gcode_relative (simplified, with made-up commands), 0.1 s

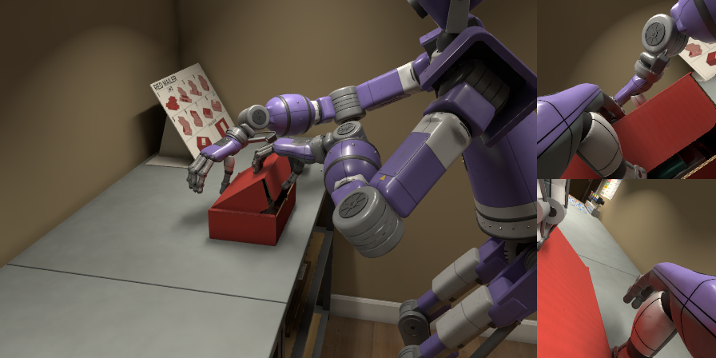R 632 54 877, 17 32 -93, 50 79 36, 65, tips 15 7 124, 21 87 125, 4 87 125, -12 88 122. L 472 58 931, 51 -10 -85, -85 9 -52, 61, tips 15 -9 125, 21 -85 125, 4 -85 125, -12 -83 122. Base. Camera 217 1180 1385, 21 -90 -37, -97 -23 0

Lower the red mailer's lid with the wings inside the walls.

T1 G91 G1 X0.0 Y0.0 Z0.0 A0.0 B0.0 C0.0 S65.6
T2 G91 G1 X-1.3 Y0.2 Z-5.2 A0.2 B1.0 C0.0 S44.0
